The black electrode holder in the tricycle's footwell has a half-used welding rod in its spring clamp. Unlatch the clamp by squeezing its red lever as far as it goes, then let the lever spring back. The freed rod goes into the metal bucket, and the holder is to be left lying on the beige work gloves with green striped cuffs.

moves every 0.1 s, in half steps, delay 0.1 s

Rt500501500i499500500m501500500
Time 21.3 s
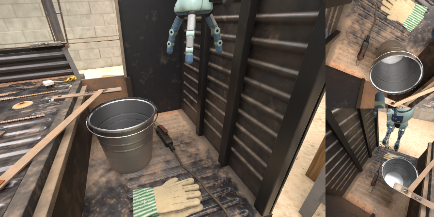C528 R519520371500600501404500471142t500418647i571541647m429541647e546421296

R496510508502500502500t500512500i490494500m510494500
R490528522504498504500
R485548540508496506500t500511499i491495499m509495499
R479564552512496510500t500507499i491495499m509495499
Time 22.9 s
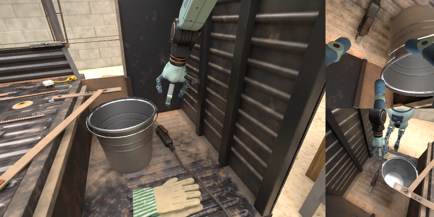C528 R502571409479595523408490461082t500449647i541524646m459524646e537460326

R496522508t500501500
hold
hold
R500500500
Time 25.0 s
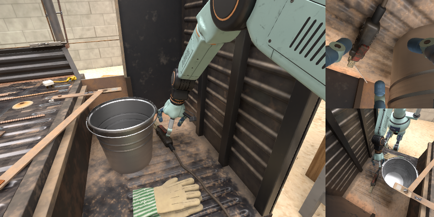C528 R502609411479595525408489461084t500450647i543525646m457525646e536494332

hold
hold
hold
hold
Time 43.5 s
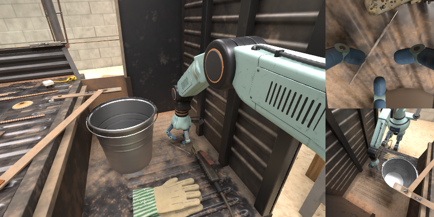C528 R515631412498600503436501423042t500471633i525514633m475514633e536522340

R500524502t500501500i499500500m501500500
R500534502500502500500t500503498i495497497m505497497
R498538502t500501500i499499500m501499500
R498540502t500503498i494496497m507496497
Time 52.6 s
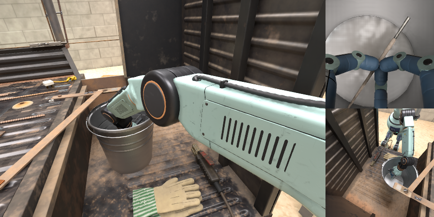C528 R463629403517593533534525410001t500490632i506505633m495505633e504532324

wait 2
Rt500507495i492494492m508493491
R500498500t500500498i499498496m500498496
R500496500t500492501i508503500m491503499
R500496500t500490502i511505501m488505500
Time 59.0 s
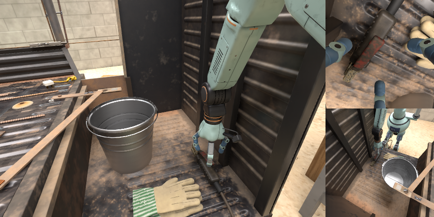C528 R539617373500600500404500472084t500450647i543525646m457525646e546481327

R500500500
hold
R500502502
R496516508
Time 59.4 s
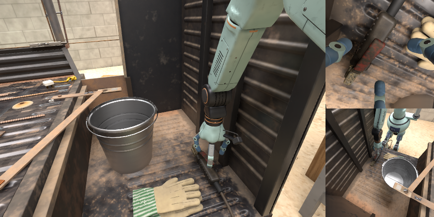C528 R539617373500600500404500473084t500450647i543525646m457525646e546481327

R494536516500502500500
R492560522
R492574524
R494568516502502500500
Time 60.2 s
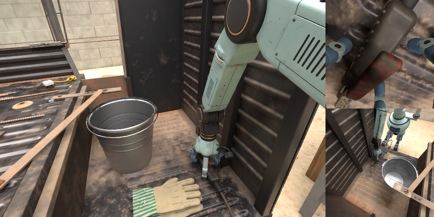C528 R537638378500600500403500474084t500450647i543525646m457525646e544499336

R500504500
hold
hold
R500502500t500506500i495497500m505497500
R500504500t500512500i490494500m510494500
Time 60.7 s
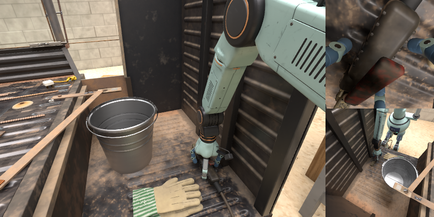C528 R537640378500600500403500474083t500450647i543525646m457525646e544501336

R500506500t500512500i490494500m510494500
R500508500t500512500i490494500m510494500
R500508500t500512500i490494500m510494500
R500506500t500502500i496497500m504498500
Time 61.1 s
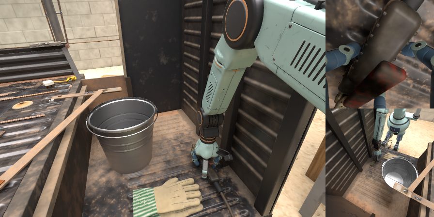C528 R537641378500600500403500474058t500463647i532519647m468519646e544502337

R500506500t500509497i490493497m509494497
R500510498t500518493i480486491m519488491
R500510500t500525490i473482486m526484487
R500510500i478483488m521484489
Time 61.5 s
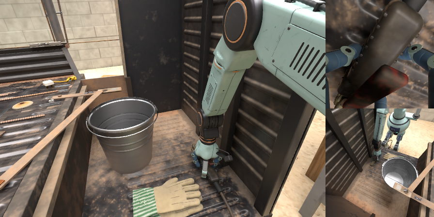C528 R537642378501600500403501475050t500465646i527518646m474517645e544502337

Rt500527490i482481490m517482491
Rt500525491i486480491m513481492
Ri487479491m513480491
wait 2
R500506498i488479491m512480491
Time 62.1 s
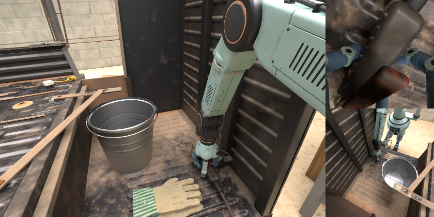C528 R537642378501600500403501475042t500466646i520518644m481517643e543503337

R500500498t500526490i489478491m511479491
R498490498
R498474498i490478492m510479492
R496456500
R490434496500496502500i492478493m510480492
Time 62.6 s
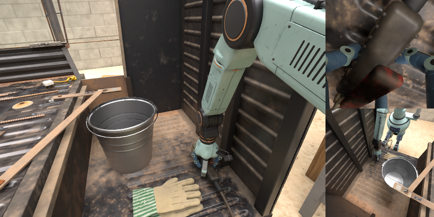C528 R537640378501600500403501475042t500464646i519516644m480515644e543501336

R482420486500492502500
R465434469500482500500i494478492m509481492
R449460453500472500500
R441482443502468500500
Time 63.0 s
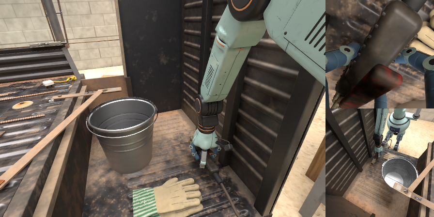C528 R532626374500600500405500468042t500463646i519515644m479514644e542488331

R439492439502466502500t500529489i495478493m508481493
R439498439500464502500
R439498441500464502500i496478493m507480493
R441498439502466502500
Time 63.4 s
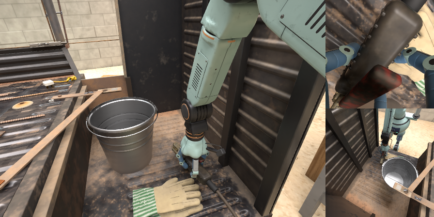C528 R519624362499600501416500445042t500463647i519515644m479514644e535483325

R441500439502466502500
R443514443500468500500
R449528451498472500500
R470540470498482498500
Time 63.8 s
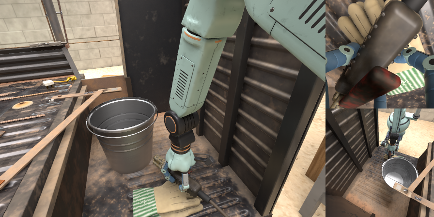C528 R506625349498600501433500426042t500462647i519515644m479513645e526482321

R490542488498494498500
R498536496
R500524500498500500500
R502512502i497479494m508480492
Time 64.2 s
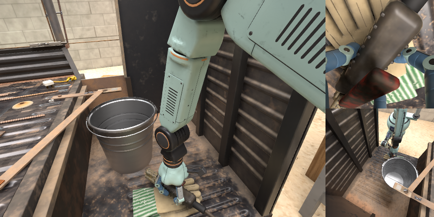C528 R502634345500600499438499421042t500462647i519515644m479513645e521489323

hold
hold
hold
Rt500516496i497490497m506492497
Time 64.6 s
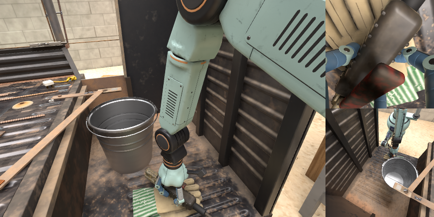C528 R502635345500600499439499421042t500463646i520515645m479513645e521490324

R500504500t500501500i499500500m501500500
R500502500t500498500i502501500m498501500
R500498500t500496500i504501500m496501500
R500496500t500490500i515506501m485506501
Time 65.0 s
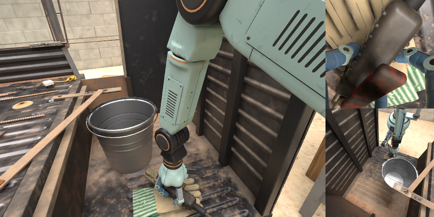C528 R502635345500600499439499421045t500461647i520517645m479515645e521490324

R500492500t500485500i523509501m478510501
R502480500t500490500i521508501m483508501
R500464500t500499500i510503501m491504501
R500438500t500504500
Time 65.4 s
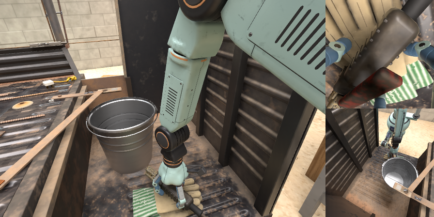C528 R502634345500600499439499421074t500449647i536523646m464522646e522488323

R500416500t500504500
R500406498i499499500
R500404500
R500406500
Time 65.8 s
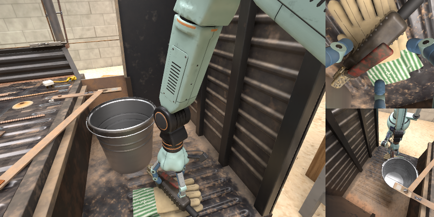C528 R502616345499600499439499421080t500452647i542524647m459524647e526475316

R500408500
R500426500
R500446500
R498472500
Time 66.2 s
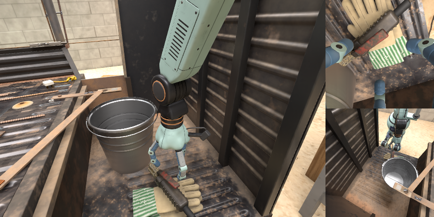C528 R502597345500600499439499421080t500452647i542524647m459524647e532462306

hold
hold
hold
hold
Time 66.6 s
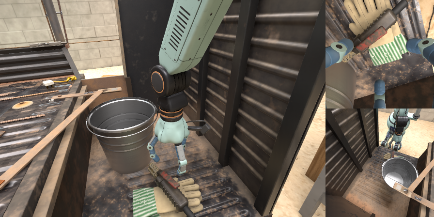C528 R502593345500600499439499421080t500452647i542524647m459524647e533461304

hold
hold
hold
hold
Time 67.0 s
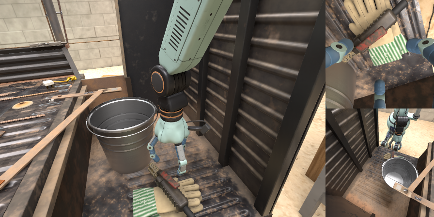C528 R502593345500600499439499421080t500452647i542524647m459524647e533461304

hold
hold
hold
hold
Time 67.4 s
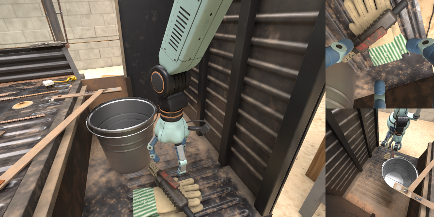C528 R502593345500600499439499421080t500452647i542524647m459524647e533461304

done
